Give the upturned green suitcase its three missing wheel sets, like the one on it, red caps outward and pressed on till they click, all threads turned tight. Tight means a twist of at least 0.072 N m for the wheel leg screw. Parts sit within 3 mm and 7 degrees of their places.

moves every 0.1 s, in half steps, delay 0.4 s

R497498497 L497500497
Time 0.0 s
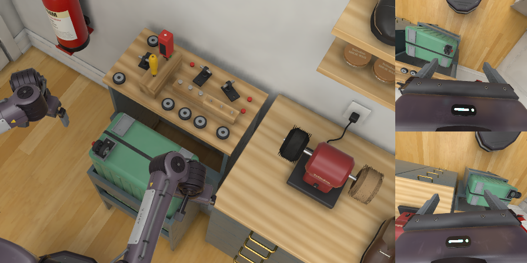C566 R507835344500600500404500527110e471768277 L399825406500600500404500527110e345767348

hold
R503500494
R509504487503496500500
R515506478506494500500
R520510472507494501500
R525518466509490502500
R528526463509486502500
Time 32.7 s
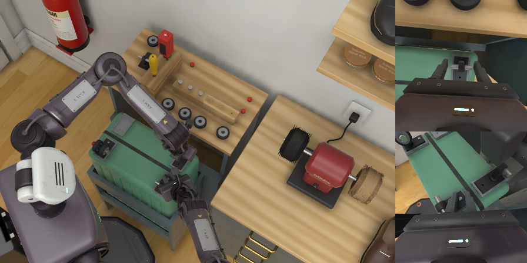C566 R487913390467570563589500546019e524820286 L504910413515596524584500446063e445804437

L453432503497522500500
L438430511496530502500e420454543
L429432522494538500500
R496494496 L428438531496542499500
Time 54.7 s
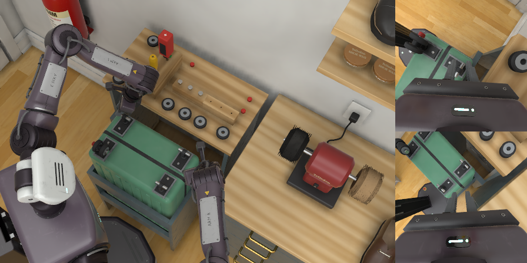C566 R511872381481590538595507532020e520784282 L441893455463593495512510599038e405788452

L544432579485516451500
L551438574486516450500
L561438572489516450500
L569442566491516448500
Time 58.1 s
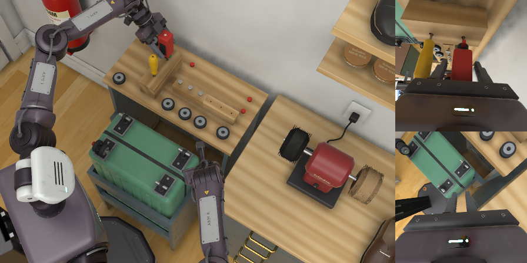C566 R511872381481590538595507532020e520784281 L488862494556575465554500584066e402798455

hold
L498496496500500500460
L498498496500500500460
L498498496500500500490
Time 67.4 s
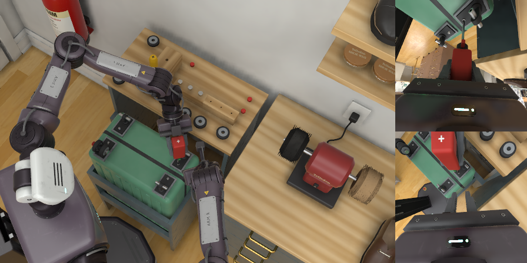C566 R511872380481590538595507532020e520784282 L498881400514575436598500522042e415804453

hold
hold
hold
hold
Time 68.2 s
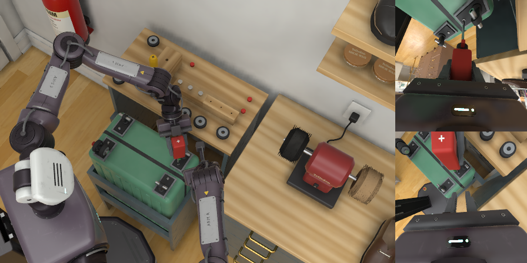C566 R511872380481590538595507532020e520784282 L498881400515575436597500523042e414804453

hold
hold
hold
hold
hold
L497512497
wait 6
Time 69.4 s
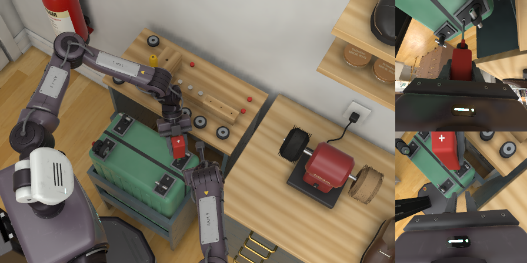C566 R511872380481590538595507532020e520784282 L498881400514575435597501522042e415804453

hold
hold
hold
hold
hold
hold
L497514497
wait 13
L497516497
hold
hold
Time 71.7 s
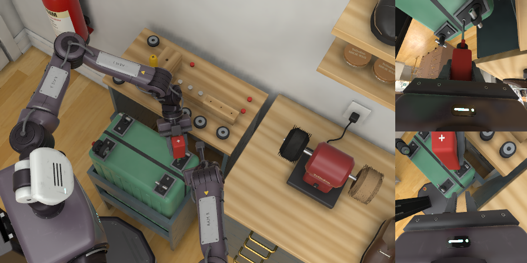C566 R511872380481590538595507532020e520784282 L498881400514575435598501522042e415804453

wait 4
L497506497
L497498497
L497496497501496499500
L497494497
L497490497500498500500
L499486499
L502480504
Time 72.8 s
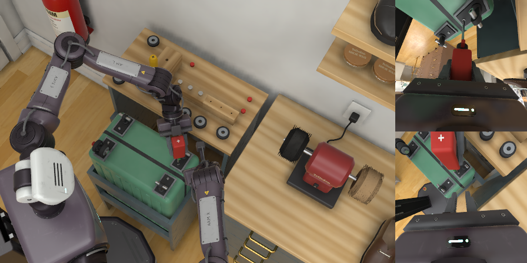C566 R511872381481590538595507532020e520784282 L498881400514575436598501522042e414804454

L503478511500502500500
L503480514e508484497
L502488513500502500500
L503492508
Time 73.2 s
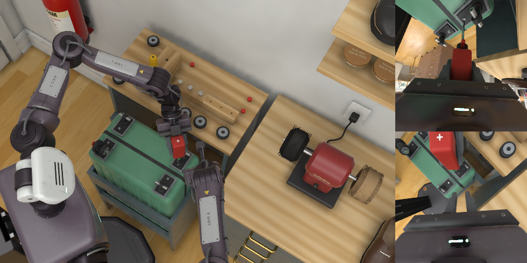C566 R511871381481590538595507532020e520784282 L498880400515575436597501524042e413803454

hold
hold
hold
hold
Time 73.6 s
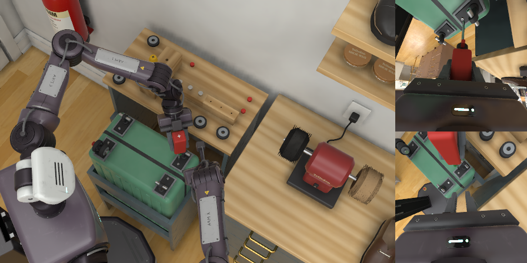C566 R511872381481590538595507532020e520784282 L499876404514575436597500522042e414801453

L494500492
L494504486501502499500
L492508485
L492508485
L494506489
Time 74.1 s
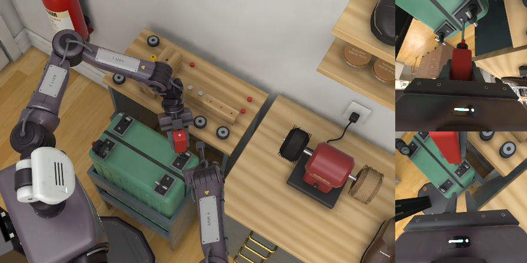C566 R511872381481590538595507532020e520784282 L499877403514575436597501522042e414801453

L497502494
L499502499
L499504499
L499506499
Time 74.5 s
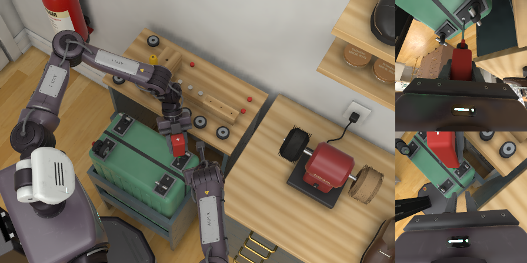C566 R511872381481590538595507532020e520784282 L498879401514576436598500522042e414802453

L499508499
L497508497
L497508497
hold
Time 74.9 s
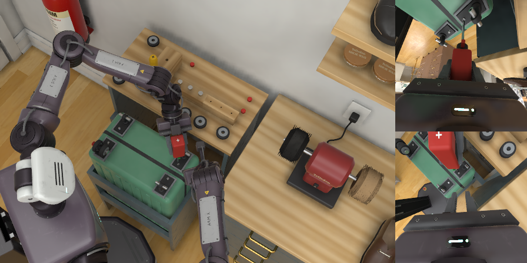C566 R511872381481590538595507532020e520784282 L498880401514575436598500522042e414803453

hold
hold
hold
L497506500
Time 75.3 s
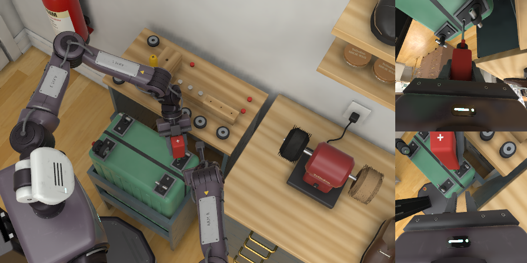C566 R511872380481590538595507532020e520784282 L498881400514575435598500521042e414803453

hold
hold
hold
hold
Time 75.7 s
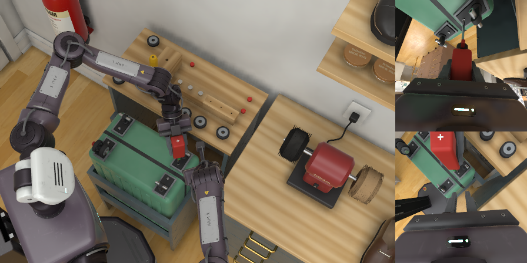C566 R511872380481590538595507532020e520784282 L498881401514575435598500521042e414804453

hold
L497506500
hold
hold
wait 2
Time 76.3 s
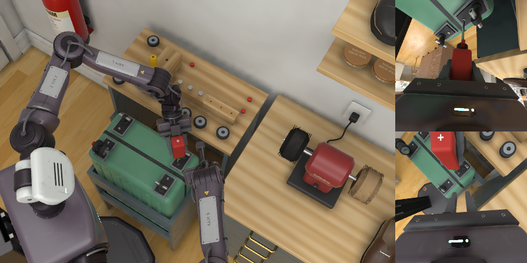C566 R511872380481590538595507532020e520784282 L498881401515575435597500522042e414804453

hold
hold
L496508499
hold
hold
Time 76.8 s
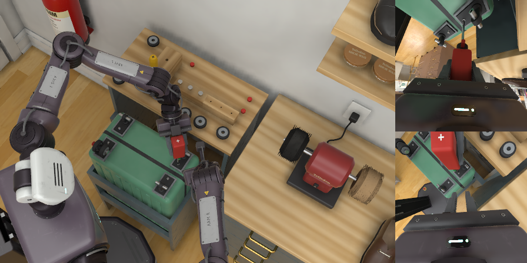C566 R511872380481590538595507532020e520784282 L498881401516575435597500524042e414804454

hold
hold
hold
hold
L496510499
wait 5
L497512500
hold
hold
hold
hold
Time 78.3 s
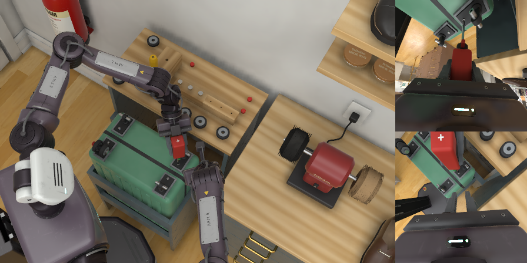C566 R511872380481590538595507532020e520784282 L498881401515575435597500523042e414804454

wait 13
L496514499
hold
hold
hold
hold
hold
hold
hold
hold
hold
hold
hold
L497516500
hold
hold
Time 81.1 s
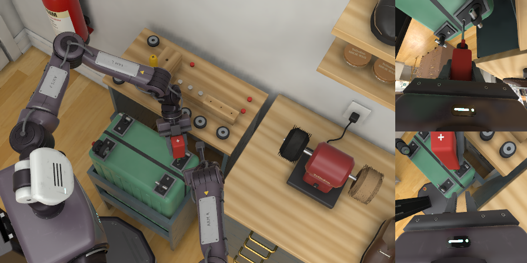C566 R511871380481590538595507532020e520784282 L498881401515575435598500522042e414804453

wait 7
L497518497
hold
hold
hold
hold
L496508499
L496500499
L497498500503498500500
L497496500503496500500
L497492500
L497486500
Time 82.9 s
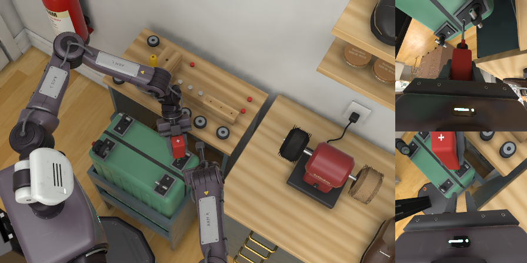C566 R511872380481590538595507532020e520784282 L498881401515575435598500522042e414804454

L500478506
L503474511
L505480513500504500500
L505486513
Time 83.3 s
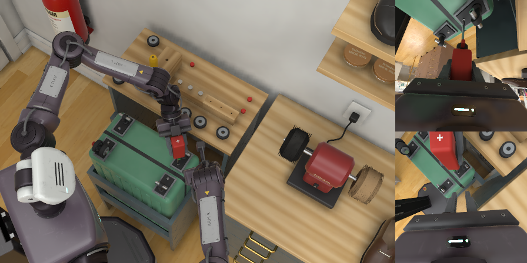C566 R511872381481590538595507532020e520784281 L498881401516575436597500524042e413804454

L503492508
hold
hold
hold
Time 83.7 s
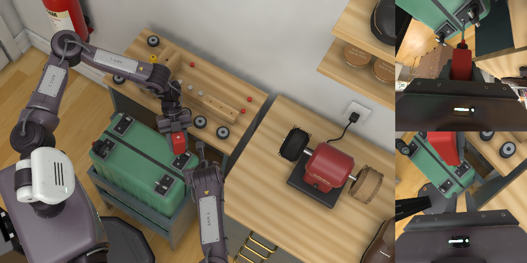C566 R511871381481590538595507532020e520784282 L499877403515575436597500522042e414802453

hold
L497500492
L495502485
L492504479
L492506479500502500500
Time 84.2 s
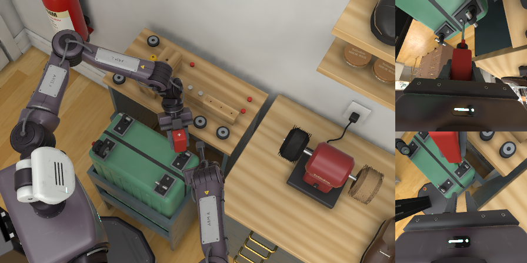C566 R511872381481590538595507532020e520784282 L499876404515575436597500522042e414802453

L495506485
L498504493
L497504497
L499504499
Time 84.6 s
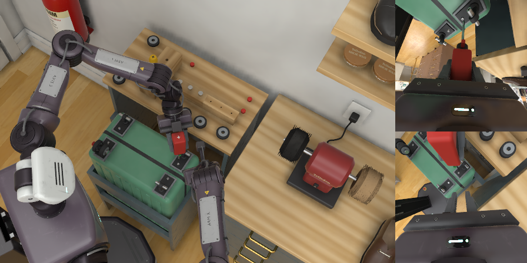C566 R511872381481590538595507532020e520784282 L498878401515575436598500522042e414803454

L499504499
L499506499
L497508497e508498497
L499506499
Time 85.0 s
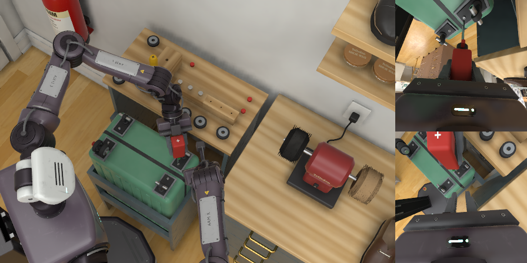C566 R511872381481590538595507532020e520784282 L498879400514575436598500521042e414803453

L497502497
hold
hold
hold
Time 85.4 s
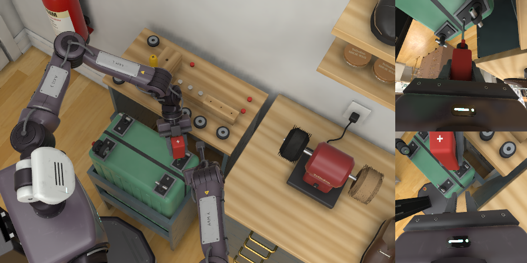C566 R511872381481590538595507532020e520784282 L498881400514576436598500521042e414803453

hold
L497504497
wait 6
L498506496
hold
hold
L497506497
hold
hold
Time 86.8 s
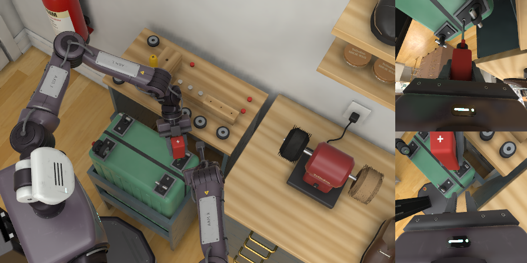C566 R511872381481590538595507532020e520784282 L498881400514576436598500522042e415803453

hold
hold
L497508497
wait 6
L498510496
hold
hold
hold
hold
hold
L496512496
hold
